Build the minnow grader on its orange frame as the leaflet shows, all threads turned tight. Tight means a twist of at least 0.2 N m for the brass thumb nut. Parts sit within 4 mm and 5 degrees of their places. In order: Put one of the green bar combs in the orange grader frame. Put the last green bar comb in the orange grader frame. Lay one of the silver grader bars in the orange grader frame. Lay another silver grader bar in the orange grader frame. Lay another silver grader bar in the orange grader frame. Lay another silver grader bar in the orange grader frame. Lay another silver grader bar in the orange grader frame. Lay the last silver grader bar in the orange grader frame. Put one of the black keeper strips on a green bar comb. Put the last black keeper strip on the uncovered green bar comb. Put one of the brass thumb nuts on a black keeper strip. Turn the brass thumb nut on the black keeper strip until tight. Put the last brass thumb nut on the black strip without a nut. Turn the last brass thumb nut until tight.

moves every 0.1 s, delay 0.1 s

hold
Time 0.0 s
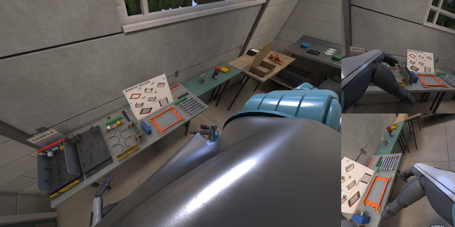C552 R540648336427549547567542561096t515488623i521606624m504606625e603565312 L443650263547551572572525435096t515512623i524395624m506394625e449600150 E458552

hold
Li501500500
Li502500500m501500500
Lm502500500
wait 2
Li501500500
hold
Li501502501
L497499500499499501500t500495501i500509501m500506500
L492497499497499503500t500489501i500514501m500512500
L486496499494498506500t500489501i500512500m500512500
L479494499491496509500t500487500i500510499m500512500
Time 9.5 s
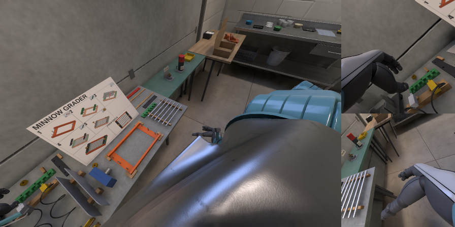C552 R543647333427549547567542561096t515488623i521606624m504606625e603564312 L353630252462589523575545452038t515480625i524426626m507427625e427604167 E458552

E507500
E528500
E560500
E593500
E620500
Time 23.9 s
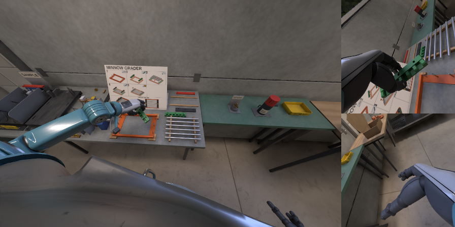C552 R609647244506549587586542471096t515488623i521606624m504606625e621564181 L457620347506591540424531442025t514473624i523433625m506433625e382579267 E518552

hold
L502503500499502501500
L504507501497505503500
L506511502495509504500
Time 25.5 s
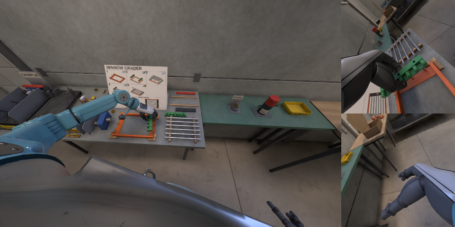C552 R609647244506549587586542471096t515488623i521606624m504606625e621564181 L469643350501600506400501494025t515473624i523433625m507433625e400581295 E518552

L505508501497507501500
hold
hold
hold
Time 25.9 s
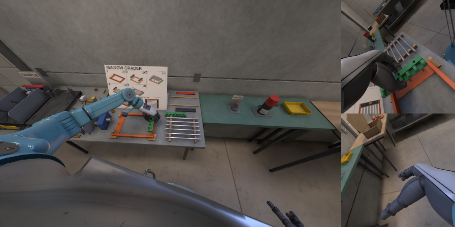C552 R609647244506549587586542471096t515488623i521606624m504606625e621564181 L471647350500600500400500506025t515473624i523433625m507433625e406583299 E518552

hold
L500505501499500500500
L500510501499500499500
L500511500
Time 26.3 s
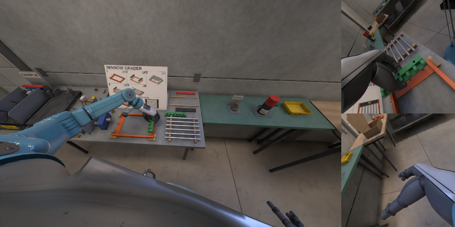C552 R609647244506549587586542471096t515488623i521606624m504606625e621564181 L471649350500600499400500506025t515473624i523433625m507433625e407584299 E518552

L499509500
L500506500
hold
L500500500
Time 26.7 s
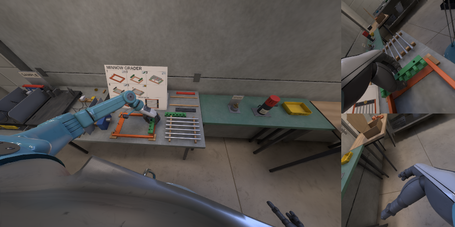C552 R609647244506549587586542471096t515488623i521606624m504606625e621564181 L471652350501600499400501506025t515473624i523433625m507433625e408585299 E518552

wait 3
L500505500
L500510500
L500514499499500501500
L500515500
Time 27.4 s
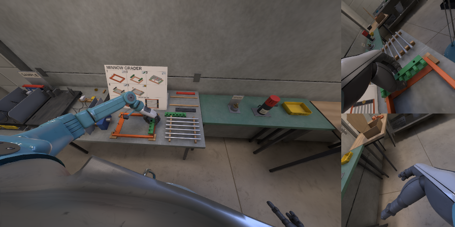C552 R609647244506549587586542471096t515488623i521606624m504606625e621564181 L471654350501600499400501506025t515473624i523433625m507433625e409586299 E518552

L500515500
L500513500
L500507500
hold
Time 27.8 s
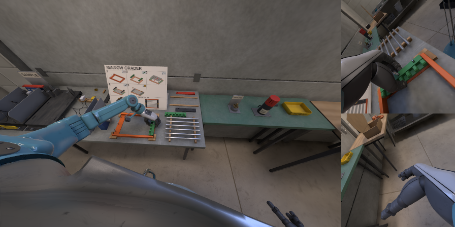C552 R609647244506549587586542471096t515488623i521606624m504606625e621564181 L471660350500600498400500506025t515473624i523433625m507433625e412588299 E518552

hold
Lt501487497i499506499m499506498
Lt500496499i500502499m500502499
Lt500501500i500499500m500499500
L500501500t500501500i500499500
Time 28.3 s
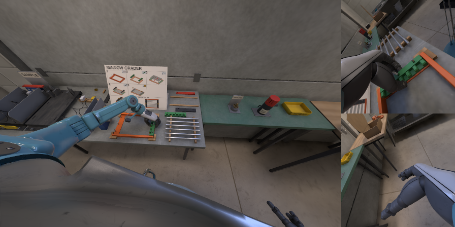C552 R609647244506549587586542471096t515488623i521606624m504606625e621564181 L471661350500600499400500506025t515474624i523433625m506433625e413588299 E518552

Lt500502500i500498500m500498500
Lt500502500i500497500m500498500
Lt500505500i500495500m500495500
hold
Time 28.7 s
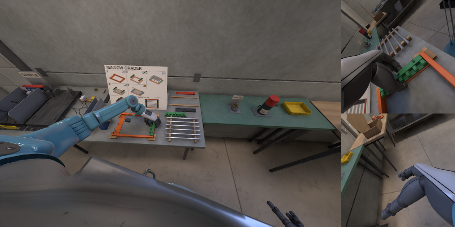C552 R609647244506549587586542471096t515488623i521606624m504606625e621564181 L471661350500600499400500506031t514476624i523430625m507431625e413588299 E518552

hold
Lt501501500
L500498500
L500492500
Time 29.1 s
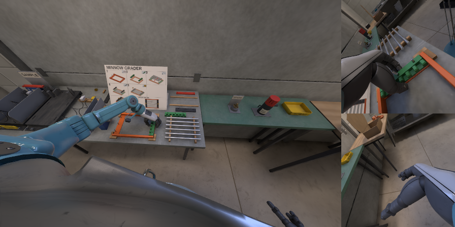C552 R609647244506549587586542471096t515488623i521606624m504606625e621564181 L471661350500600499400500506038t515480624i523427625m507427625e413589299 E518552

L500484501
L503475502501497499500
L505471504501493499500
L510481506502488499500
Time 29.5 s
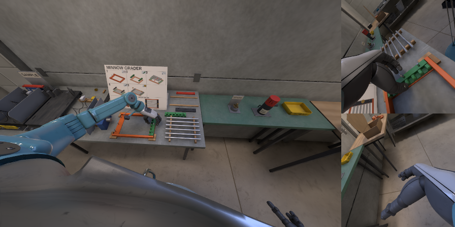C552 R609647244506549587586542471096t515488623i521606624m504606625e621564181 L472653351500600500400500503038t515480624i523427625m507427625e410587299 E518552

L514493509502484499500
L515500509502482499500
L515501509503481498500
L515501509503482498500
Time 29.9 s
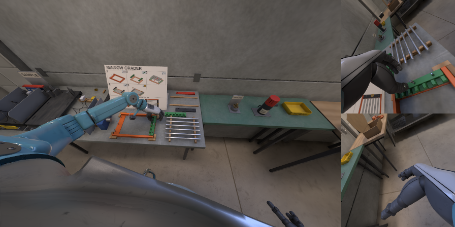C552 R609647244506549587586542471096t515488623i521606624m504606625e621564181 L477650355501600503402502479038t515480624i523427625m507427625e408586298 E518552

L515500510503482498500
L515500510502481498500
L516501510501481498500
L516500510501482498500
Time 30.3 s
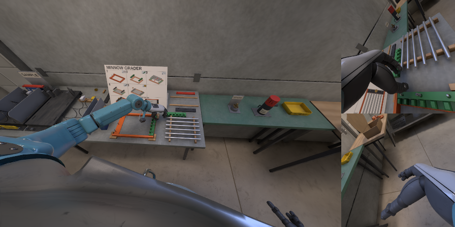C552 R609647244506549587586542471096t515488623i521606624m504606625e621564181 L484650359503600506412505454038t515480624i523427625m507427625e411589296 E518552

L515500510501482498500
L515500510500481498500
L515501510500481498500
L515501510499481499500
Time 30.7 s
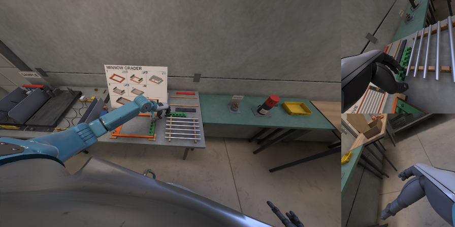C552 R609647244506549587586542471096t515488623i521606624m504606625e621564181 L490650363504600508427508432038t515480624i523427625m507427625e418595294 E518552

L515500510499481499500
L516500510499481500500
L516501510498482500500
L516500511498482500500
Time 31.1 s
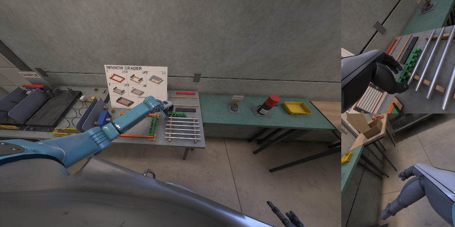C552 R609647244506549587586542471096t515488623i521606624m504606625e621564181 L497650368503600506449507414038t515480624i523427625m507427625e429600293 E518552

L515500511498482500500
L515500511497482501500
L515500510497482501500
L515501510498483501500
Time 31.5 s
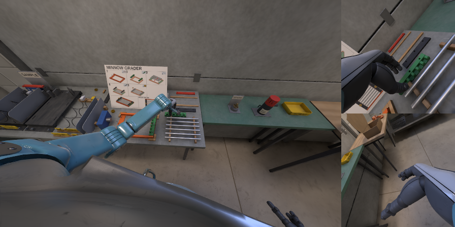C552 R609647244506549587586542471096t515488623i521606624m504606625e621564181 L503650372501600502474503404038t515480624i523427625m507427625e444600294 E518552

L513501509498484501500
L510500506499488501500
L507499504499492501500
hold
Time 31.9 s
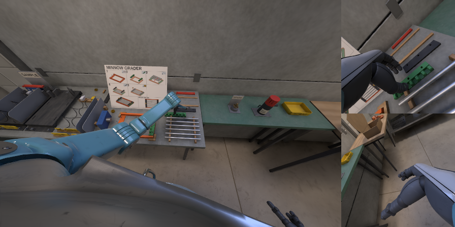C552 R609647244506549587586542471096t515488623i521606624m504606625e621564181 L508651375500600500494500400038t515480624i523427625m507427625e456597297 E518552

L501500501500499500500
hold
hold
L500508497502500500500t500497500i500503500m500503500
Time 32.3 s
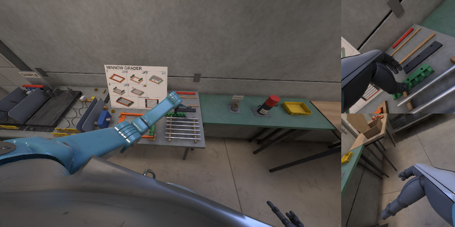C552 R609647244506549587586542471096t515488623i521606624m504606625e621564181 L509650376500600500496500400038t515480624i523427625m507427625e458596297 E518552

L500515495504500500500t500491500i500508500m500508500
L500517495t500488500i500512500m500512500
L500514498t500488500i500512500m500512500
L500510501t500498500i500501500m500501500
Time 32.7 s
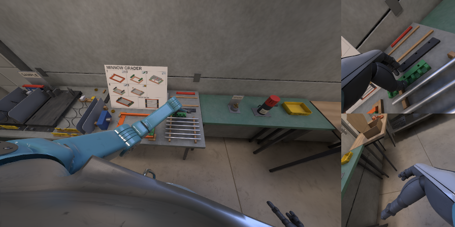C552 R609647244506549587586542471096t515488623i521606624m504606625e621564181 L509656374500600503496503400020t515471625i523436626m507436625e458598295 E518552

L500506504t500493498i500503499m500503499
L500502505t500497500i500503500m500503500
L500499505t500495499i500504500m500503500
L500494504t500496498i500503499m500502499
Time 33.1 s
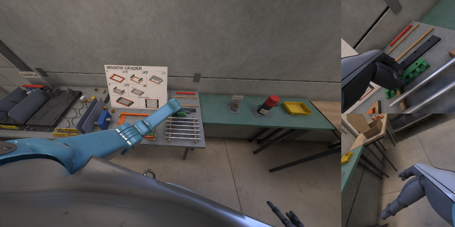C552 R609647244506549587586542471096t515488623i521606624m504606625e621564181 L509658376500600503496503400011t515467624i524440625m507440625e459597296 E518552

L500490502t500495498m500501499e494499503
L500492500t500495499i500504499m500503499
Lt500495500m500503500
Lt500503502i500500501m500500501
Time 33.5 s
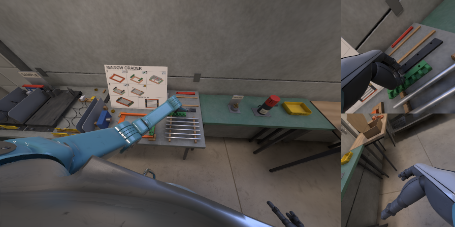C552 R609647244506549587586542471096t515488623i521606624m504606625e621564181 L509655376500600503496503400003t516461623i524443624m507443624e458597297 E518552

Lt500499500i499500500m500501500
Lt500508501i500494501m500495501
Lt500512501i500490501m500490501
Lt500516501i501486501m500486501
hold
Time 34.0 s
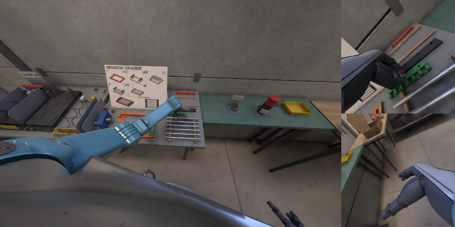C552 R609647244506549587586542471096t515488623i521606624m504606625e621563181 L509655376500600503496503400011t515466624i523439625m507440625e458597297 E518552

Lm500494500
hold
hold
hold
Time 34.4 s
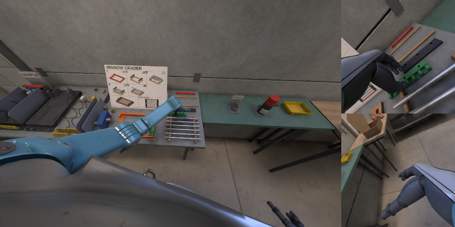C552 R609647244506549587586542471096t515488623i521606624m504606625e621563181 L509655376500600503496503400033t515477624i524429626m507429625e458597297 E518552

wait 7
L500504499499501499500
L500508499498501499500
L500512499498501500500
L501513499
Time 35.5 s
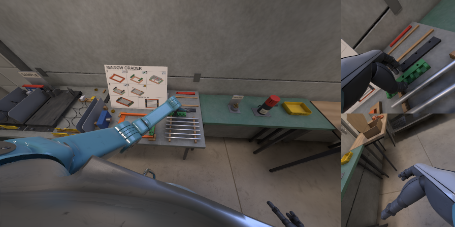C552 R609647244506549587586542471096t515488623i521606624m504606625e621563181 L509657376501600501495501400033t515477624i524429626m507429625e458596297 E518552

L500512500499500500500
L500508500
L500504500
hold
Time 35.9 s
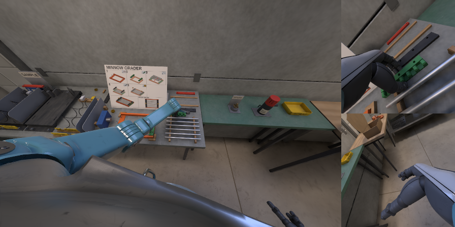C552 R609647244506549587586542471096t515488623i521606624m504606625e621563181 L509661376501600500495500400033t515477624i524429626m507429625e460596298 E518552

hold
Lt500497500i500504500m500503500
Lt500495500i500506500m500505500
Li500506500m500505500
Lt500499500m500505500
Lt500496499i499503499m500502499
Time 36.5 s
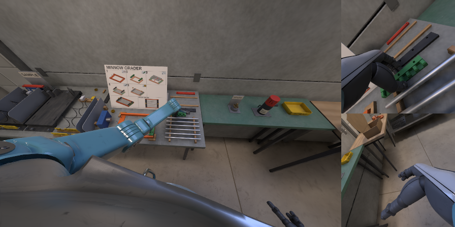C552 R609647244506549587586542471096t515488623i521606624m504606625e621563181 L509662376501600500495500400027t515475625i524433626m507432626e460596298 E518552

Lt501489497i499506498m500504498
Lt501481495i499509497m499506497
Lt502480495m499508497
Li499510497
hold
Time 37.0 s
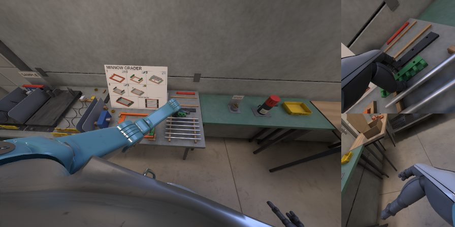C552 R609647244506549587586542471096t515488623i521606624m504606625e621563181 L509662376501600500495500400025t515474624i524434625m506434625e460596298 E518552

Lt502482495
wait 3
L500496500
L500491500
L500485500
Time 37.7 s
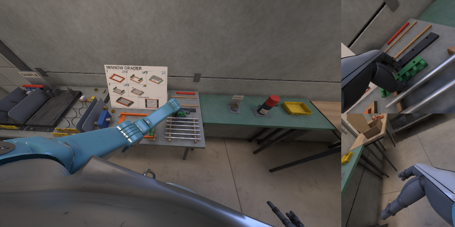C552 R609647244506549587586542471096t515488623i521606624m504606625e621563181 L509661376501600500495500400025t515474624i524434625m506434625e460596298 E518552

L499481500501500500500
L494481499503497499500
L488483497506493497500
L483486495509490495500
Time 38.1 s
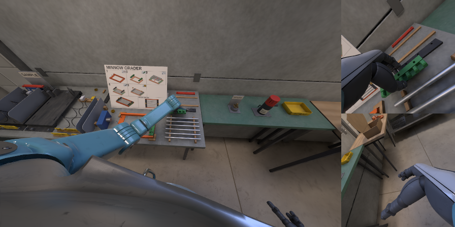C552 R609647244506549587586542471096t515488623i521606624m504606625e621563181 L507653375502600503498503400025t515474624i524434625m506434625e457597296 E518552

L479489494511489494500e474514482
L476492493512488493500e471512484
L474493492511486493500e474511482
L471495491509485494500
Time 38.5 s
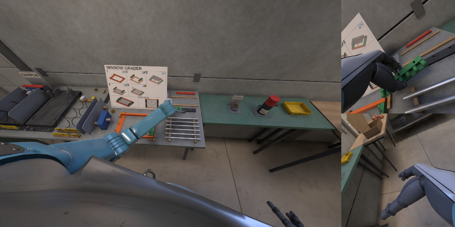C552 R609647244506549587586542471096t515488623i521606624m504606625e621564181 L498649374509597520516519403025t515474624i524434625m506434625e446603289 E518552

L468496491507484495500
L463499491505483495500
L461500491504483495500
L460501491503482496500
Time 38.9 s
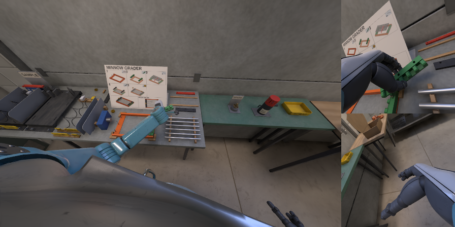C552 R609647244506549587586542471096t515488623i521606624m504606625e621564181 L484647370511594532540525412025t515474624i524434625m506434625e439608280 E518552

L459501491501482496500
L459501490499482495500
L459500491498482495500
L460500491497482496500
